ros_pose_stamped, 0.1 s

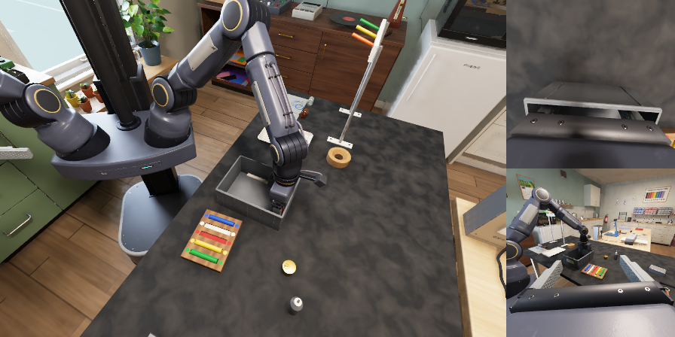R 431 -87 285, 12 99 -7, 99 -11 10, 110. L 449 464 21, 5 6 -100, 76 -65 0, 90. Camera 793 257 622, -63 19 -75, 25 97 4
right_pose: {position: {x: 0.4309, y: -0.0867, z: 0.2850}, orientation: {x: -0.521, y: -0.514, z: -0.533, w: 0.425}}
right_gripper: {position: 0.1100}
left_pose: {position: {x: 0.4489, y: 0.4638, z: 0.0214}, orientation: {x: -0.906, y: -0.421, z: -0.037, w: 0.017}}
left_gripper: {position: 0.0900}

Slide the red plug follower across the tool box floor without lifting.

right_pose: {position: {x: 0.4311, y: -0.0868, z: 0.2849}, orientation: {x: -0.520, y: -0.514, z: -0.533, w: 0.425}}
left_pose: {position: {x: 0.4495, y: 0.4633, z: 0.0216}, orientation: {x: -0.906, y: -0.421, z: -0.037, w: 0.017}}
left_gripper: {position: 0.0710}
